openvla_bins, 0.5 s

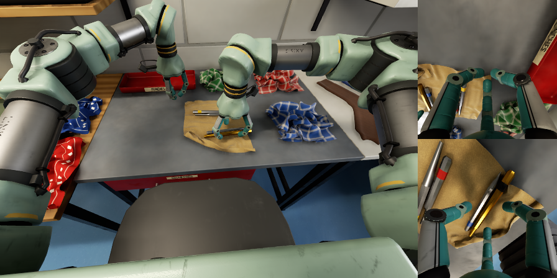R 69 -31 531, 0 62 78, 15 77 -62, 63, tips 0 -40 146, 34 20 146, -34 20 146. L -129 -177 608, 0 62 78, -72 -54 43, 15, tips 0 16 146, 14 -7 147, -13 -8 147. Base. Head -5 51. Camera 1207, 0 -62 -78

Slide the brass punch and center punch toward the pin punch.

128 133 135 130 129 129 114 128 128 128 128 128 128 128 128 128 128 128 128 128 128 128 27 128 128 128 128 128 128 128 128 128 128 128 128 128 128
